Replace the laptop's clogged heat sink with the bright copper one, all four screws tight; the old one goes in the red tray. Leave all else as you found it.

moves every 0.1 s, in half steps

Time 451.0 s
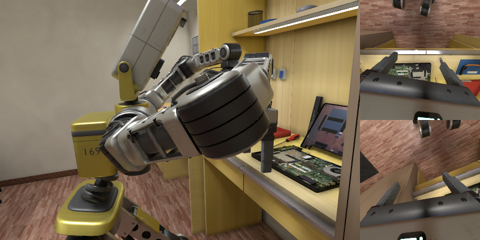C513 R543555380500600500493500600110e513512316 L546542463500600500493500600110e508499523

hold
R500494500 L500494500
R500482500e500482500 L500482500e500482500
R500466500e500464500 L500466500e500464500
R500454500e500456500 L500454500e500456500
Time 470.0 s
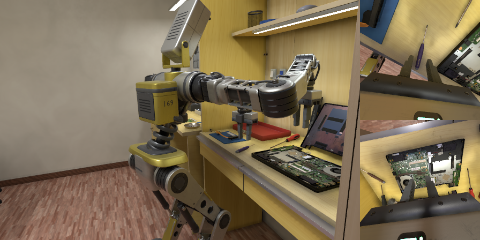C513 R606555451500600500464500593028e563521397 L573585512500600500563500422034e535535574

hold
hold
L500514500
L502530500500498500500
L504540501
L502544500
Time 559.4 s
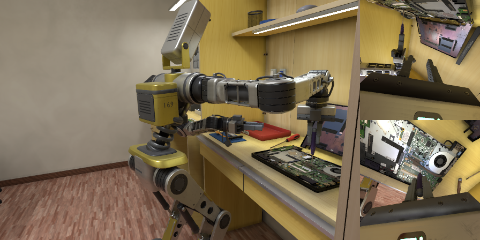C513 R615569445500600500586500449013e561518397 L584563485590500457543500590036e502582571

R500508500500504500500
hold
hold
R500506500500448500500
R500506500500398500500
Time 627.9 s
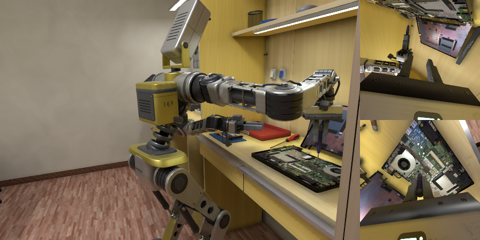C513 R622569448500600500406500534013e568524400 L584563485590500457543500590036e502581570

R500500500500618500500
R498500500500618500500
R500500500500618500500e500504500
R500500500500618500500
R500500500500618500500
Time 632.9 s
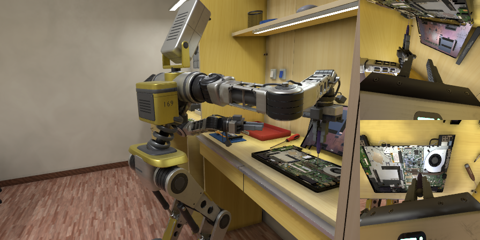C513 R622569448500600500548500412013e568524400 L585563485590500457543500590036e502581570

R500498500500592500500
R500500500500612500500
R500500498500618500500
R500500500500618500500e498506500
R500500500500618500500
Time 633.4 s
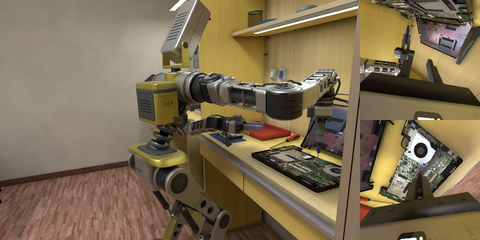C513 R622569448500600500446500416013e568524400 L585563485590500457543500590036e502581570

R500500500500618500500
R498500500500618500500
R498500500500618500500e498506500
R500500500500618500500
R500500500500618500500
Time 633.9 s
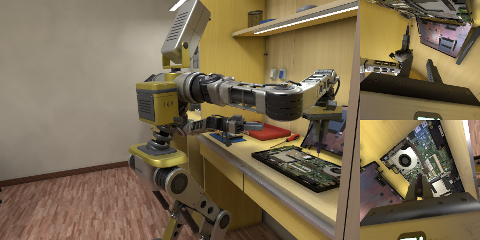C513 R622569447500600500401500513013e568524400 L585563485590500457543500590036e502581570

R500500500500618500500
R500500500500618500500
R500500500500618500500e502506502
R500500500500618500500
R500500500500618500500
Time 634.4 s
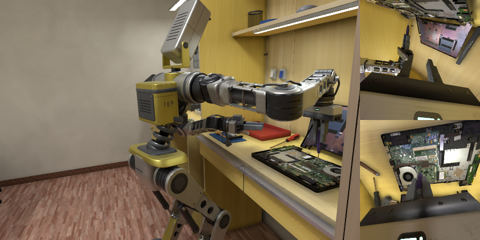C513 R622569447500600500468501595013e568524400 L585563485590500457543500590036e502581570

R500500500500618500500
R500500502502618500500
R500500502502618500500e502506502
R500500500500618500500
R500500500500618500500
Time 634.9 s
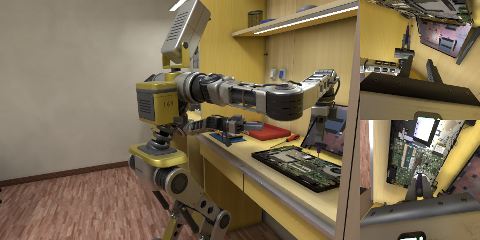C513 R621569448500600500572500570013e568524400 L585563485590500457543500590036e502581570

R500500500500618500500
R500500500500618500500e500500500
R500500500500618500500
R500498500500618500500
R500500500500610500500e502504502
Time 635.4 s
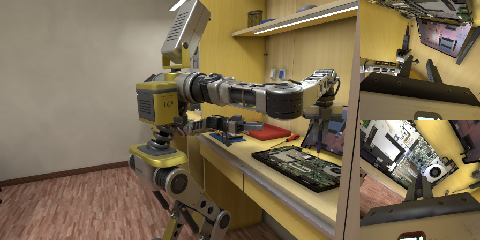C513 R621569448500600500594500466013e568523400 L585563485590500457543500590036e502582570

R502506500500568500500
R502510500500524500500
R500508500
hold
hold
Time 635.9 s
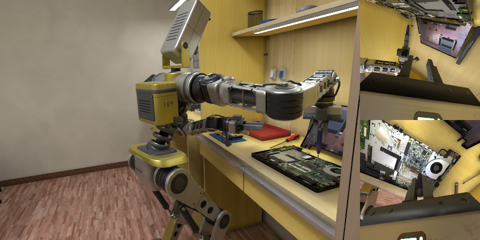C513 R622569448500600500585500448013e568524400 L584563485590500457543500590036e502581570

R498508500500450500500
R498508500500400500500
R498508500500382500500
R498508498500380500500e500506502
R498508498500378502500e498510500
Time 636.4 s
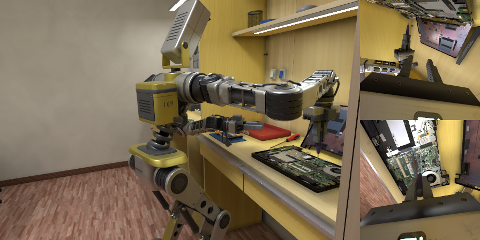C513 R621569448500600500593500536013e568524400 L584563485590500457543500590036e502581570

R498508498500378502500
R498508498500380500500
R498508498500380500500
R500508498498380500500
R500508498498380500500e498504500
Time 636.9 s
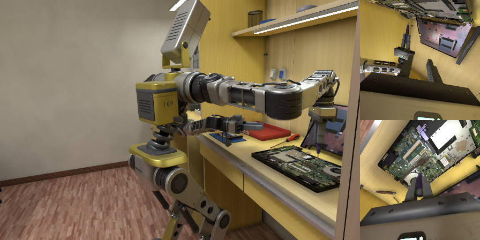C513 R621569448500600500508500600013e568524400 L584563485590500457543500590036e502581570

R500508498500380500500e498508500
R500508498500380500500
R500508498498378500500
R500508498498378500500
R500508498500380500500e498502500
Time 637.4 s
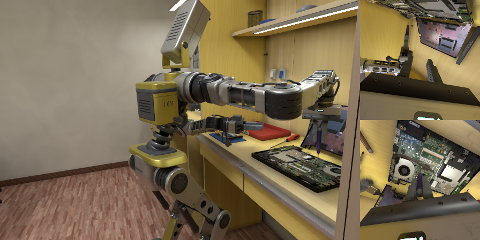C513 R621569447501600500413500550013e568524400 L584563485590500457543500590036e502581570

R502508498500380500500e500502500
R502508498500380500500e500500500
R502508498498380500500e500502500
R500508500500380500500e500500500
R500508500500380500500
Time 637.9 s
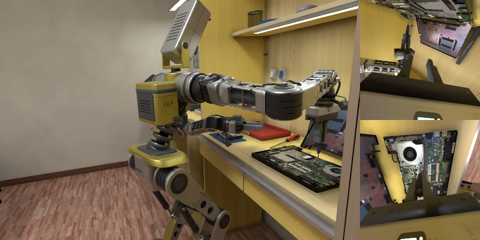C513 R622569447500600500417500444013e568524400 L584563485590500457543500590036e502581570

R500508500500378500500
R500508500500378500500e498502500
R500508500500380500500e500502500
R500508500500380500500e498504500
R500508500500380500500e500502500
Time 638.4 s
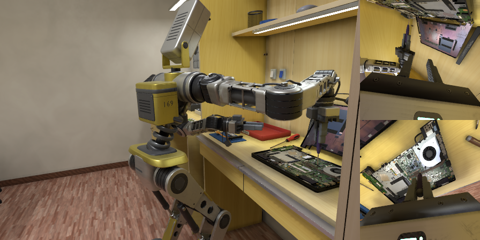C513 R622569447500600500515500401013e568524400 L584563485590500457543500590036e502581570

R500508500500388500500
R500508500500428500500
hold
R500502500
R500496500500506500500
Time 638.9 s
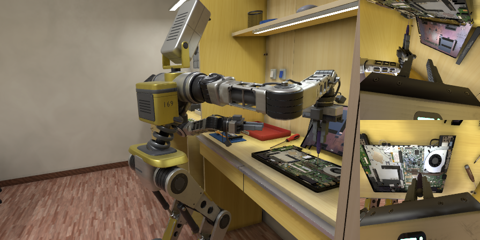C513 R622569448500600500553500415013e568524400 L585563485590500457543500590036e502581570

R500496500500548500500
R498498500500592500500
R500500500500612500500e502504502
R500500500500618500500
R500500498500618500500
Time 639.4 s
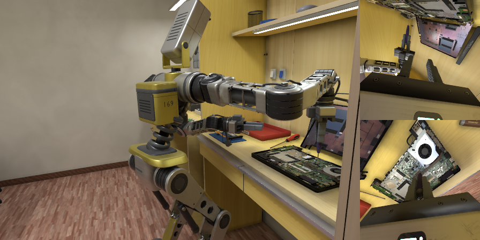C513 R622569447500600500466500406013e568524400 L585563485590500457543500590036e502581570

R498500498500618502500
R500500500500618500500e502506502
R500500500500618500500
R500500500500618500500
R500500500500618500500
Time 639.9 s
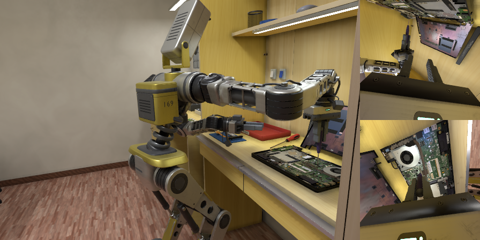C513 R622569447500600500400500490013e568524400 L584563485590500457543500590036e502581570

R500500502500618500500
R500500502500618500500e500504500
R500500500500618500500
R500500500500618500500
R498500500500618500500
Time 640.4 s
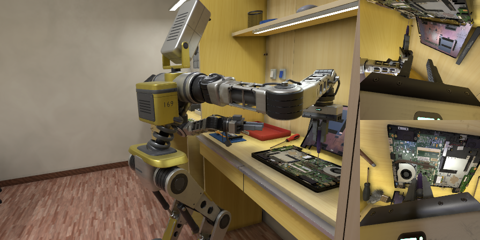C513 R622569447500600500439500579013e568524400 L585563485590500457543500590036e502582571

R500500500500618500500e502504502
R500500500502618500500
R500500500502618500500
R500500500500618500500
R500500500500618500500e502506502
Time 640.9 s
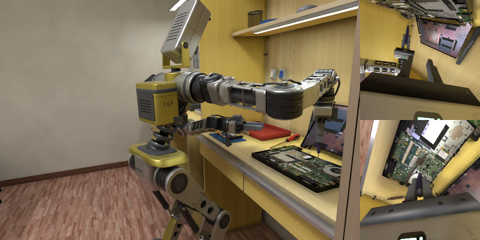C513 R621569447500600500555500584013e568523400 L585563485590500457543500590036e502581570

R500500500500618500500
R500500500500618500500
R500500502500618500500
R500500500500618500500
R500500500500618500500e502506502
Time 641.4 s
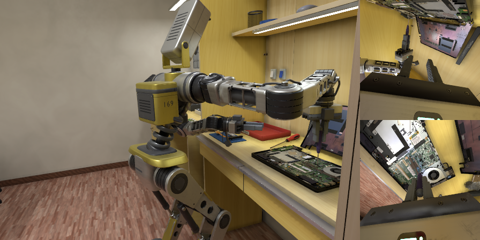C513 R621569447500600500599500487013e568523400 L585563485590500457543500590036e502581570

R502500500500610500500
R502504500500568500500
R500510500500524500500
hold
R500508500
hold
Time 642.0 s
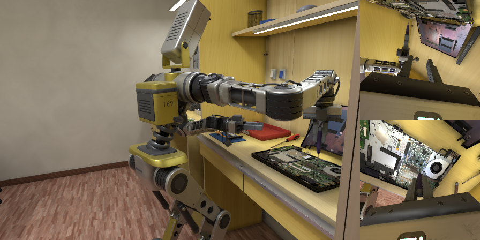C513 R622569448500600500585500447013e568524400 L584563485590500457543500590036e502581570

hold
R500506500500448500500
R500506500500398500500
R498506500500382500500
R498506500500380500500e498502500
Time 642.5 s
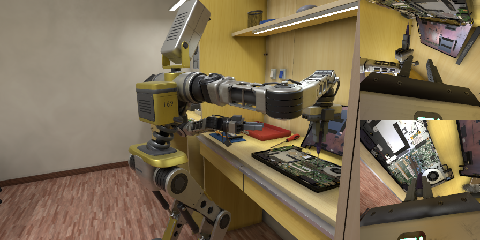C513 R621569448500600500600500504013e568523400 L584563485590500457543500590036e502581570

R500506500500380500500
R500506500500380502500
R500506500500380502500e498506500
R498506498500380500500
R498506498500378500500
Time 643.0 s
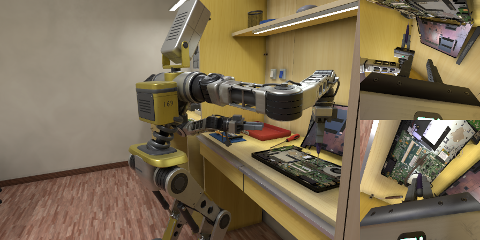C513 R621569448500600500530500595013e568524400 L584563485590500457543500590036e502581570

R500506498500378500500
R500506498500380502500
R500506500500380500500e498506500
R500506500500380500500
R500506498500380500500
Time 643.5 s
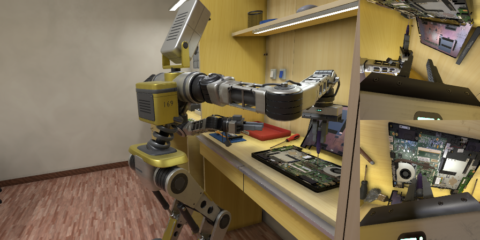C513 R621569447500600500427500568013e568524400 L584563485590500457543500590036e502581570

R500506498500380500500
R500506500500380500500e500500500
R500506500500378500500
R500506500500378500500
R500506500500380500500e498502500
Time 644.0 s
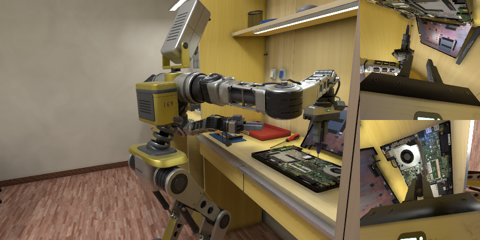C513 R621569447500600500407500463013e568523400 L584563485590500457543500590036e502582571

R500506500500380500500
R500508500500380500500
R500508500500380500500e498504500
R500506500500378500500e500504500
R500508500500378502500
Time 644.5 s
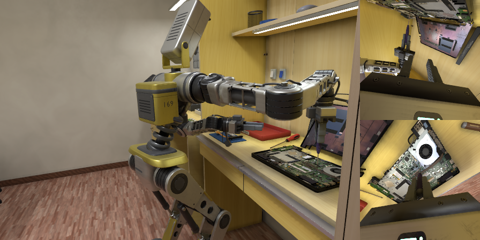C513 R622569447500600500493500400013e568524400 L584563485590500457543500590036e502581570

R500508500500380500500
R500508500500388500500
R500508500500430500500e500508502
R500506500500474502500e500508500
R500502498
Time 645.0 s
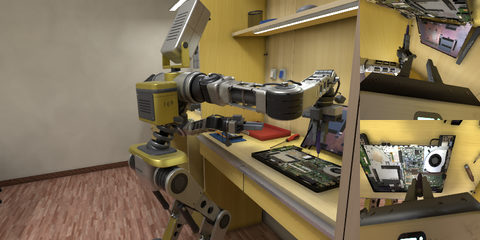C513 R622569448500600500554500416013e568524400 L584563485590500457543500590036e502581570

R500496498500506500500
R500496500500548500500
R500496500500592500500
R500498500500612500500
R500500500500618500500
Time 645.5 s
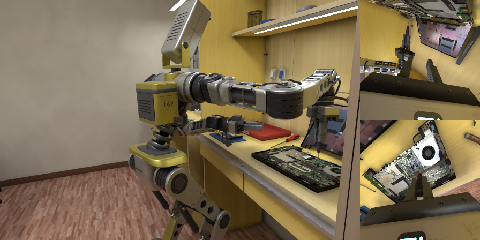C513 R622568447500600500488500401013e568523400 L585563485590500457543500590036e502581570

R500502500500618500500e498506500
R500500500500618500500
R500500500500618500500
R498500500500618500500
R500500500500618500500e498506500
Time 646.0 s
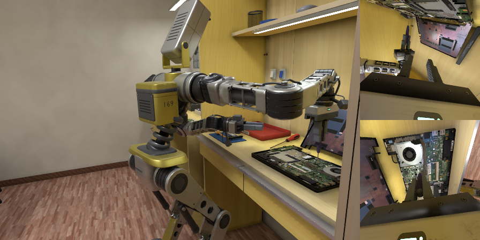C513 R621568447500600500405500468013e568523400 L585563485590500457543500590036e502581570

R500500500500618500500
R500500500500618500500
R498500500500618500500
R500500500500618500500
R500500500500618500500e502506502
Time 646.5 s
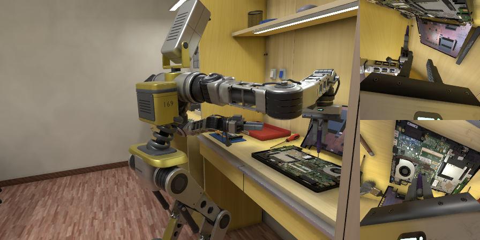C513 R621569447500600500430500572013e568523400 L584563485590500457543500590036e502581570

R500500500500618500500
R500500500502618500500
R500500500502618500500
R500500500500618500500
R500500502500618500500e500502500
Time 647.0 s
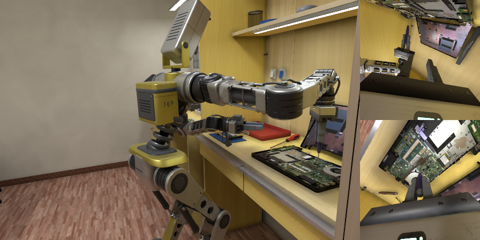C513 R621568447500600500535500594013e568523400 L585563485590500457543500590036e502581570

R500500502500618500500
R500500500500618500500
R500500500500618500500e502506502
R500500500500618500500
R500500500500618500500
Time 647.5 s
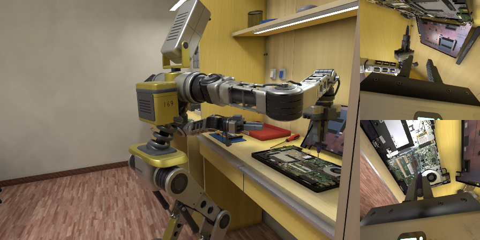C513 R621568447500600500600500509013e568524400 L585563485590500457543500590036e502581570

R500500500500618500500
R502500500500610500500
R500506500500568500500
R500510500500524500500
hold
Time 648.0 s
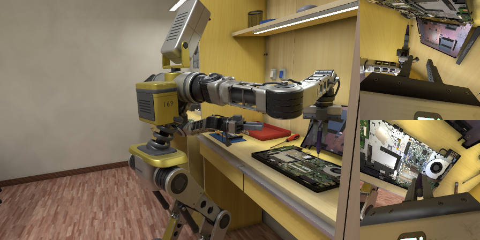C513 R621569448500600500585500448013e568523400 L584563485590500457543500590036e502581570

R500506500
hold
hold
R500506500500448500500e498508500
R500506498500398500500
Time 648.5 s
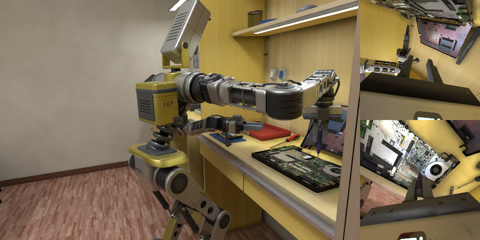C513 R621569448500600500596500471013e568524400 L584563485590500457543500590036e502581570

R500506498500382500500
R500506498500380500500
R500506500500380500500e498502500
R502506500500380500500
R502506498500380500500
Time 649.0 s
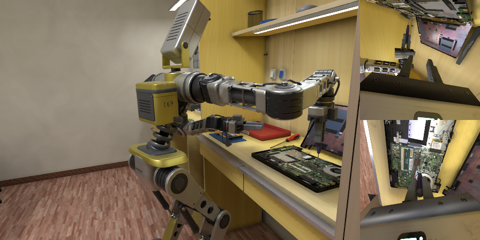C513 R622569448500600500568500573013e568524400 L584563485590500457543500590036e502581570

R502506498500380500500e498504500
R502506500500380500500
R502506500500380500500
R500506500500378500500
R500506500500378500500e498504500
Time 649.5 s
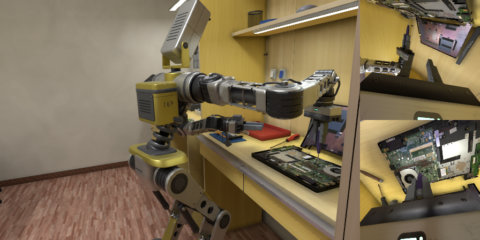C513 R622569448500600500463500593013e568523400 L584563485590500457543500590036e502581570

R500506500500380500500
R502506500500380500500
R500506500500380500500
R500506500500380500500e498504500
R500508500500380500500
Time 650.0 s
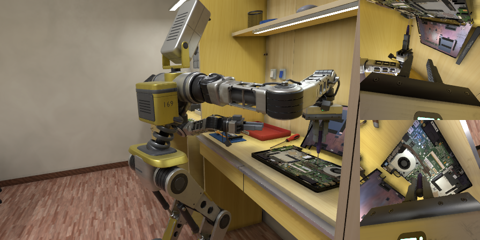C513 R622569448500600500400500508013e568524400 L584563485590500457543500590036e502582570

R500508500500380500500
R500508500500378500500
R500508500500378500500e498502500
R500508498500380500500e498504500
R500508498500380500500e498504500
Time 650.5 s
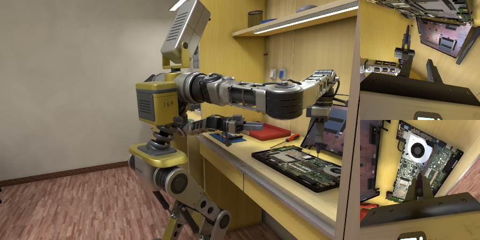C513 R622569448500600500441500419013e568523400 L584563485590500457543500590036e502581570

R500508498500380500500e498502500
R500508500500380500500e498504500
R500508500500380500500
R500506500500388500500
R500504498500430500500
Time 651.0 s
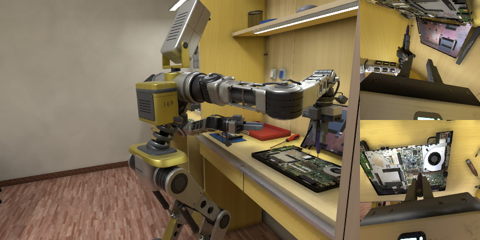C513 R621569448500600500550500413013e568523400 L584563485590500457543500590036e502581570

R500502498500474500500
hold
R500502500500498500500
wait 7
R500500500
hold
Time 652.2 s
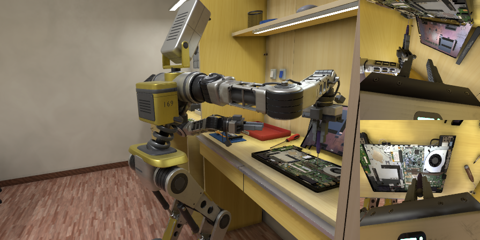C513 R621569448500600500555500416013e568523400 L585563485590500457543500590036e502581570

R500498500
R500496500
R500492500
R500488500
R500484500
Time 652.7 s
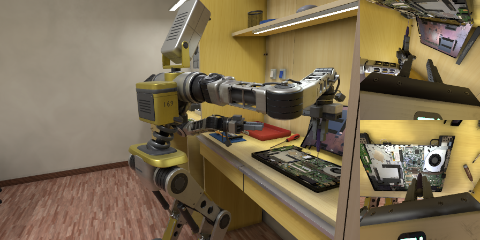C513 R621567448500600500555500416013e568523400 L585563485590500457543500590036e502581570

R502482500
R502480500
R500482500
hold
R500498500
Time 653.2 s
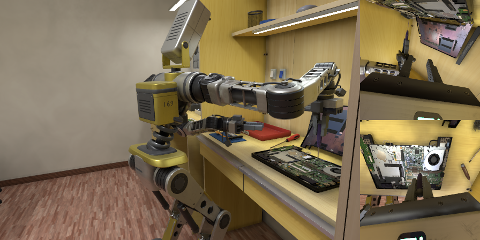C513 R622563448500600500555500416013e569523400 L585563485590500457543500590036e502581570

hold
hold
R493492515500526500500
R485484531500554500500
R475482558500564500500
R465486584500564500500
